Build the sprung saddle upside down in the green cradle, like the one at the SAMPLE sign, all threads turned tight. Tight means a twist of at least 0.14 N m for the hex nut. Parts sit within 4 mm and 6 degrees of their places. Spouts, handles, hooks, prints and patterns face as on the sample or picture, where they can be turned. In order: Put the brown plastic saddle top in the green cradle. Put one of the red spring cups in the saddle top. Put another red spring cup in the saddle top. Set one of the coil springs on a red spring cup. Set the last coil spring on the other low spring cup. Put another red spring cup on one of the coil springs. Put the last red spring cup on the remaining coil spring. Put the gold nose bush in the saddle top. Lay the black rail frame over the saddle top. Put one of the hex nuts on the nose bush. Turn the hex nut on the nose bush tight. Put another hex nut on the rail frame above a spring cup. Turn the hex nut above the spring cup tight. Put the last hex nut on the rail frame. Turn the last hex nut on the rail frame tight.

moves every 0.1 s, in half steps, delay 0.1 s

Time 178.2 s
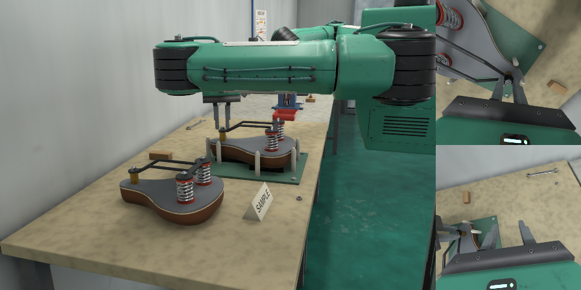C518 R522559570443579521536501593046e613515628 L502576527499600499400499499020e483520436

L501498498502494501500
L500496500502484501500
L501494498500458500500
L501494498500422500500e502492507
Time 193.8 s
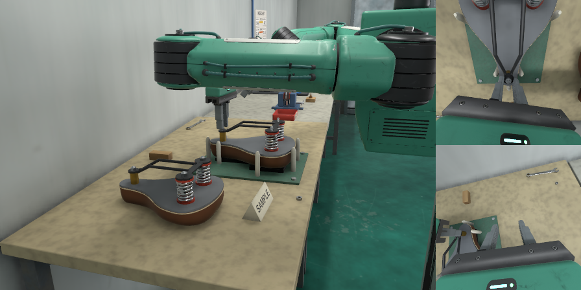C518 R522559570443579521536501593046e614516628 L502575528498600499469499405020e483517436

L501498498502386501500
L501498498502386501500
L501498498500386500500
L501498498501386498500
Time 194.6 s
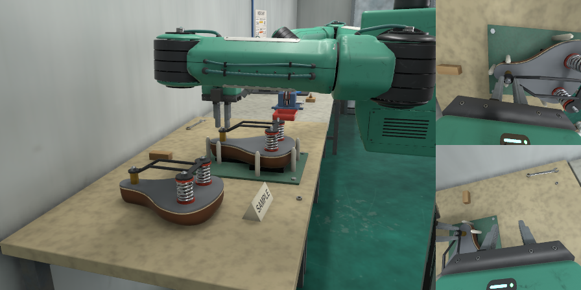C518 R522559570443579521536501593046e613516628 L502575528499600499597501478020e483516436

L501498498500384500500
L501498498500386500500
L501500498500386500500
L501498496500386500500
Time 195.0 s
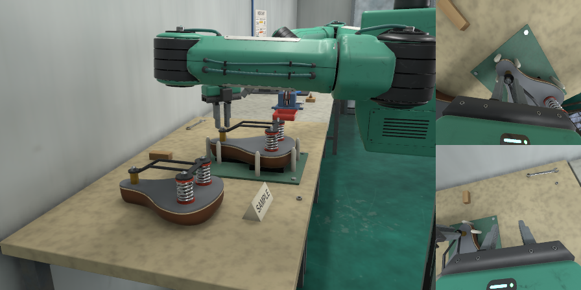C518 R522559570443579521536501593046e613516628 L502575528499600500587502549020e483516436

L501498496500386500500
L501498496500386500500
L503500499500386500500e501488503
L501498498500388500500
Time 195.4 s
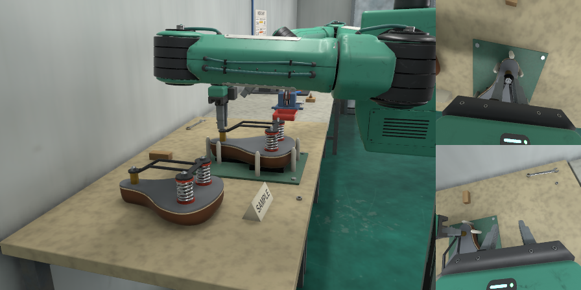C518 R522559570443579521536501593046e613515628 L502575527498600499512501599020e483514436

L501498498500390500500
L501502496500416500500
L501502498500448500500
L501500498500476500500
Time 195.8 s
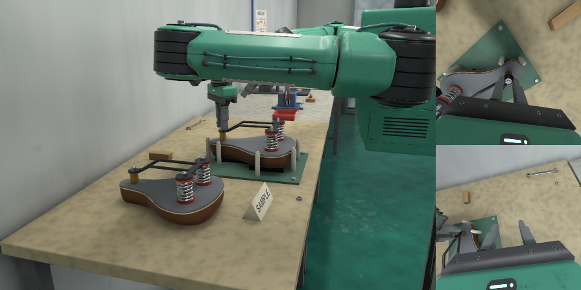C518 R522559570443579521536501593046e613515628 L502576528498600499453500588020e483513436

L501500498500492500500
hold
L503498497
L503498497500500500480
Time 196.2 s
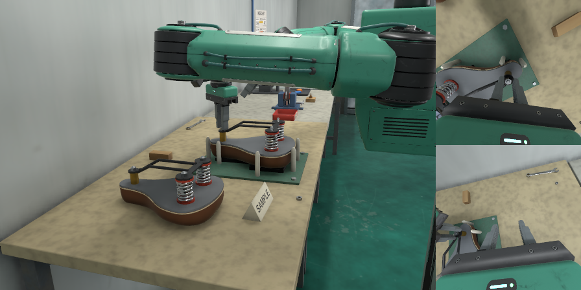C518 R522559570443579521536501593046e613515628 L502576528498600499449500586020e483513437

hold
hold
L501498498
L501498498500506500500
L501498498502526501500
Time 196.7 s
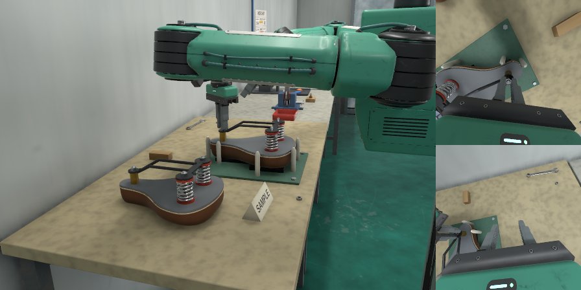C518 R522559570443579521536501593046e613515628 L502576528498600499449500586012e483513437

L501498498502552501500
L501498498500582500500
L501498498500604500500
L501498496500612500500
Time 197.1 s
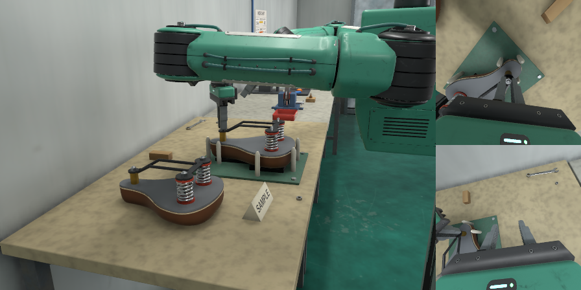C518 R522559570443579521536501593046e613515628 L502576528498600499493501600012e483514437

L501498496502612501500
L501498498502612501500
L501498498500614500500
L501498498500616500500
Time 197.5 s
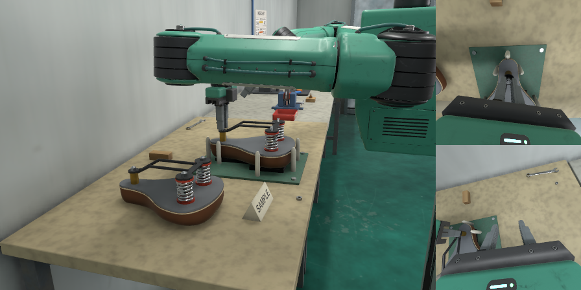C518 R522559570443579521536501593046e613515628 L502576527498600499569502573012e483516436

L501498498500614500500
L501498498500614500500
L501498498502612501500
L501498498502614501500e500500500
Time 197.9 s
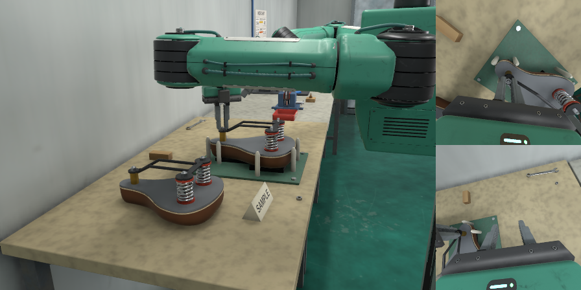C518 R522559570443579521536501593046e613515628 L502576527498600499600502508012e483517436

L501498498500614500500
L501498498500614500500
L503498497500614500500
L503498497500612500500
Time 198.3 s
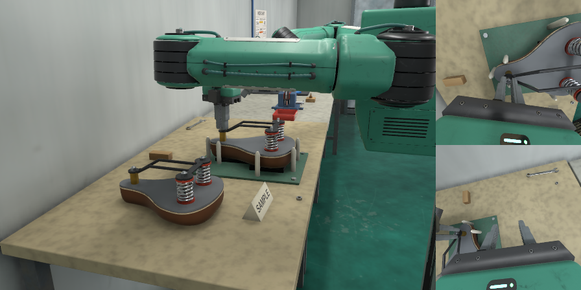C518 R522559570443579521536501593046e614515628 L502576528498600499565501424012e483517436

L503500497500612500500
L503500497500614500500
L503498497500616500500
L503498497500614500500
